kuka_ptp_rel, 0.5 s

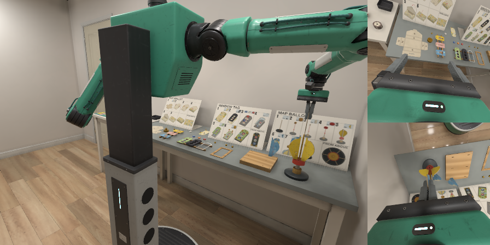R joints 30 90 -43 107 86 -78 20, 440 -563 323, 0 0 -100, 4 100 0, 2. L joints -29 19 59 121 78 -80 145, 330 560 302, 76 -22 -61, -17 -97 15, 110. Torso joints 855. Base. Camera -557 -529 500, 81 53 -26, 55 -83 2

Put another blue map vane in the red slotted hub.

R: PTP_REL {A1 -4.95, A2 -5.19, A3 -3.99, A4 -4.56, A5 -5.94, A6 7.76, A7 -0.13}
R: GRIP(0.0)
L: PTP_REL {A1 -0.01, A2 -0.02, A3 0.03, A4 -0.03, A5 0.04, A6 0.00, A7 -0.05}
